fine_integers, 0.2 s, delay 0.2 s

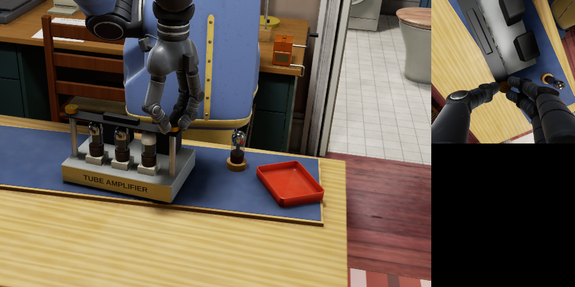R 683 -23 191, 0 0 -100, -73 68 0, 13, tips 0 -18 176, 15 18 177, -15 17 177. Camera 1725 33 725, -87 3 -49, 1 100 5
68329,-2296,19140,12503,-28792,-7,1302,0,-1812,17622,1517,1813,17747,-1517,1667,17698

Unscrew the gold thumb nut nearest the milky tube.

68137,-2047,19073,22976,-21483,-74,26,0,-497,17090,1517,834,17375,-1517,859,17406
